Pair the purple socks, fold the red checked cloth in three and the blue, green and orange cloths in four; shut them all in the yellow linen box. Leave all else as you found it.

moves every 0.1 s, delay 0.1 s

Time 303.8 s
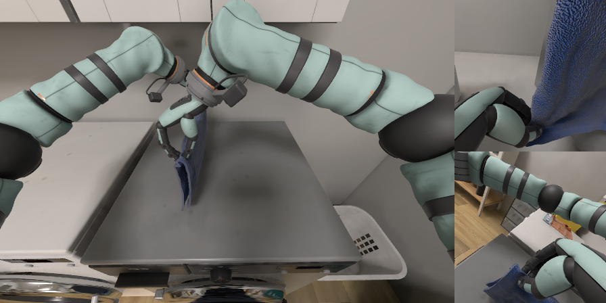C542 R481549304500598482400500499003t514534603i517549605m504551605e570527291 L482549371495579561400500491002t514466603i517452605m504451604e418535289 E500524

hold
hold
hold
hold
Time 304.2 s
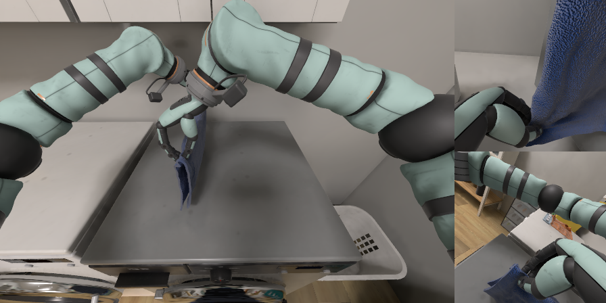C542 R481549304500598482400500499003t514534603i517549605m504551605e570527291 L482549371495579561400500491002t514466603i517452605m504451604e418535289 E500524

hold
hold
hold
hold
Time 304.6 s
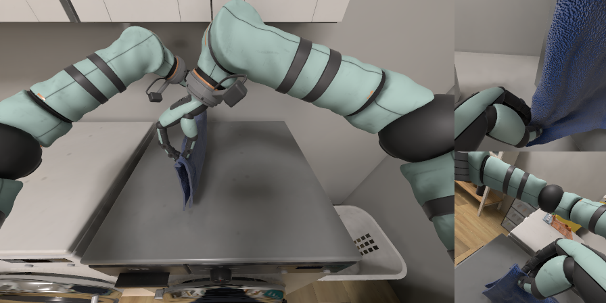C542 R481549304500598482400500499003t514534603i517549605m504551605e570527291 L482549371495579561400500491002t514466603i517452605m504451604e418535289 E500524

hold
hold
hold
hold
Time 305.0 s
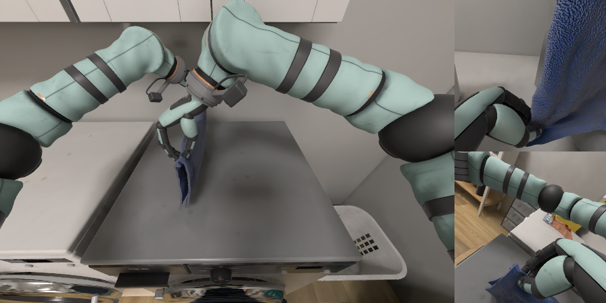C542 R481549304500598482400500499003t514534603i517549605m504551605e570527291 L482549371495579561400500491002t514466603i517452605m504451604e418535289 E500524

hold
hold
R506504497 L506504497498500499500
R512511496 L512510496497501498500
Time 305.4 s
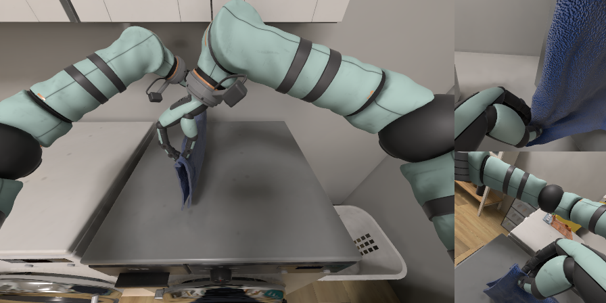C542 R481549304500598482400500498003t514534603i517549605m504551605e570527291 L482549370495579561400500491002t514466603i517452605m504451604e418535289 E500524

R515513496 L514513496496501497500
R516513496501500500500 L515513496496501497500
R519512495502500502500 L518512495497501500500
R522512493502500503500 L522512493498500503500
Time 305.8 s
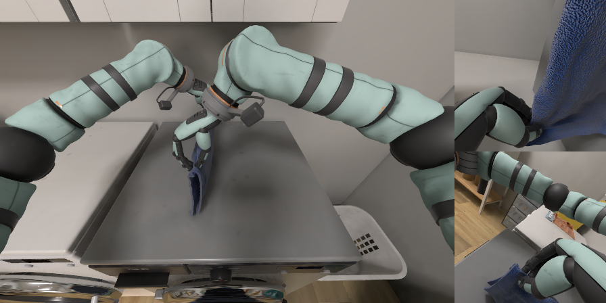C542 R487556303499599483400499499003t514534603i517549605m504551605e576531291 L488556369499583556400503493002t514466603i517452605m504451604e420538290 E500524

R524513493502500504500 L523511493498500504500
R524513493502500505500 L523512493498500504500
R522515493501500505500 L522515494498500504500e520500505
R520516494501500505500e526517490 L520517494498500504500
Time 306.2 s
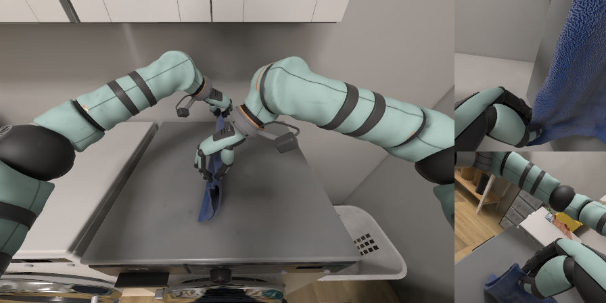C542 R497562300492599487400492499003t514534603i517549605m504551605e589537288 L498562367494584553400497493002t514466603i517452605m504451604e427538292 E500524

R519517494502500506500 L519516494498500504500
R519517494502500506500 L519517494499500505500
R520517494502500506500 L519517494499500505500
R519517494502500505500 L518516494498499505500
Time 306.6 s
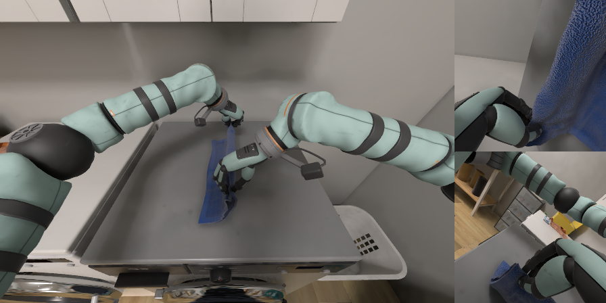C542 R505570298483598490401483499003t514534603i517549605m504551605e601545282 L506570365488585551401490493002t514466603i517452605m504451604e434539294 E500524

R516516495502500505500 L516515495499499504500
R513514496503500505500 L513513496499500504500
R512513496503501505500 L511512497499500504500
R512513496504501505500 L512512496499500504500
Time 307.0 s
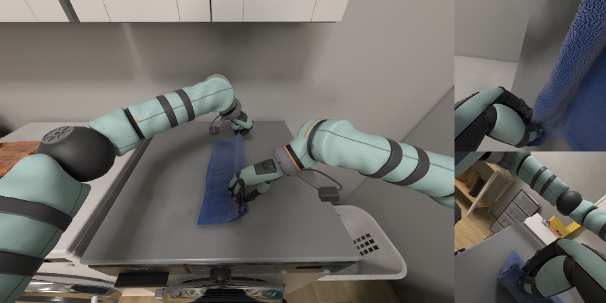C542 R512578297475597494403475499003t514534603i517550605m504551605e611553275 L513578363482585549402483493002t514466603i517452605m504451604e442541295 E500524

R512513496504501505500 L512513496498500504500
R511513496503501505500 L511512496498499504500
R509510497502500505500 L509510497500499504500
R508508499501500504500 L507507498500500503500
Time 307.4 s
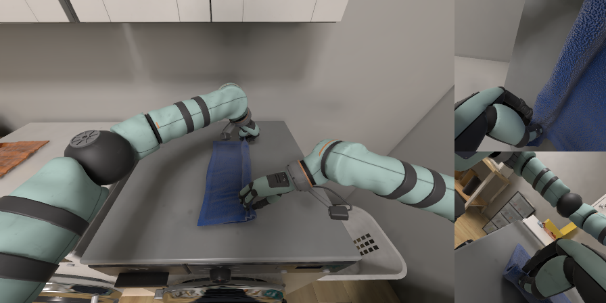C542 R517584296467595500406467499003t514535603i517550605m504551605e617559267 L518584362476585547403477492002t514466603i517452605m504452604e450542295 E500524

R507507499500500503500 L506507499500500502500i500509497
R506507499500500503500 L506506499500500502500
L503503498
R500500499
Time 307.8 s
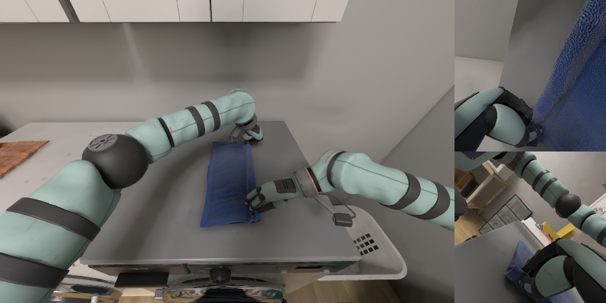C542 R520587296462593500407462499003t514535603i517550605m504551605e621563263 L522587362473584546404473492002t514466603i517452605m504452604e456544294 E500524

hold
hold
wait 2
L498498499
R498498499 L497498499
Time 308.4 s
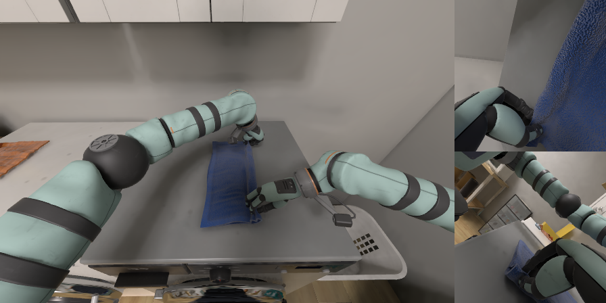C542 R521587296462593500407462499003t514535603i517550605m504551605e621563262 L522587362473584546404473492002t514466603i517452605m504452604e456544294 E500524

R497498499
hold
hold
hold
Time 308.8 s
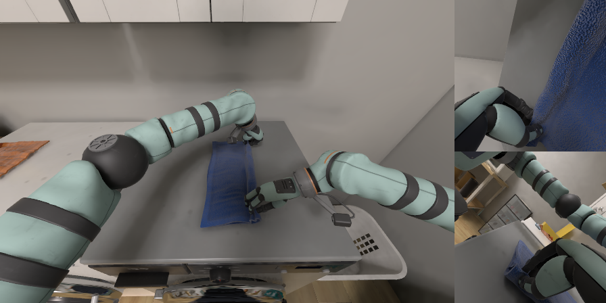C542 R520587296463593500407463499003t514535603i517550605m504551605e620563263 L521587362473584546404473492002t514466603i517452605m504452604e456544294 E500524

R501499499 L500499498t500490496i500507497m500503499
R502499499 L501499498t500491497i500506498
R502498499t500507497i500492497m500497498 L502498499t499495498i500504499m500501500
R502498499t499498500i500499499m500500499 L502498499t499502500i500499500m500498500
R502498499t499490502i500504500m500503500 L502498498t498509501i500494501m500494501
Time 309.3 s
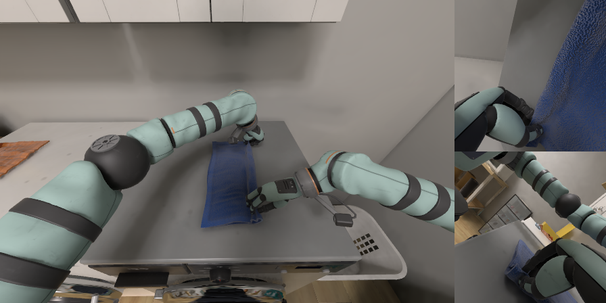C542 R521587296462593500407462499003t514535603i517550605m504551605e621563262 L522587362473584546404473492002t514466603i518452605m504452604e457544294 E500524

R502499499i500503500m500502500 L502498498t498507501i500496501m500497501
R502499499t500487501i500508500m500506500 L502498498t499512501i500492501m500493501
R502498499t500495500i500503500m500502500 L501499498t500504500i500498500m500498500
R502498498t500493500i500507500m500507500 L501498498t500507500i500494500m500493500
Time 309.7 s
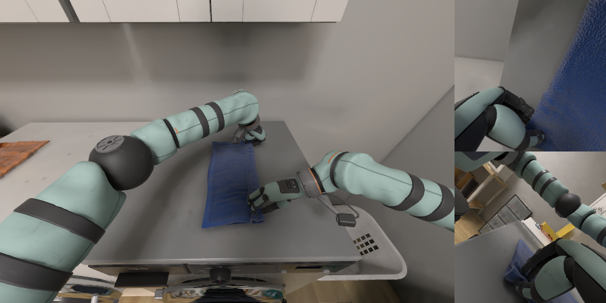C542 R522587296462593500407462499016t513525604i518554605m504554605e622563261 L523587362473584546404473492015t513474604i518447606m504447606e459544293 E500524

R502499498t500498500i500502500m500502500 L502498498t500501500i500499500m500499500
R502499499t500494500i500507500m500507500 L502498498t500505500i500494500m500494500
R503498499t500498500i500502500m500502500 L502498498t500501500i500499500m500499500
R504497499t500495500i500505500m500505500 L504497498t500506500i500493500m500494500
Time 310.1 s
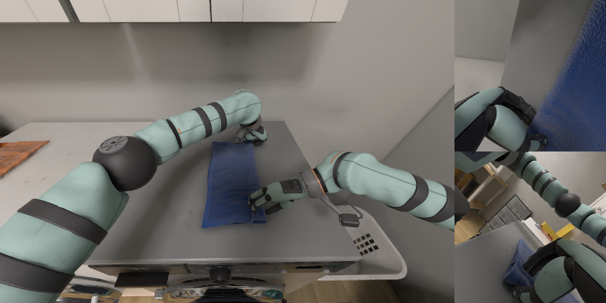C542 R524587296462593500407462499027t513519604i518559605m504559605e622563260 L525587362473584546404473492025t512479604i518442606m504442606e460544293 E500524

R505497499t500498500i500502500m500502500 L505497498t500501500i500499500m500499500
R507496499t500496500i500503500m500503500 L506496498t500505500i500495500m500495500
R507496499i500502500m500502500 L507496498t500501500i500499500m500499500
R506496499i500502500m500502500 L506496498t500504500i500496499m500496499
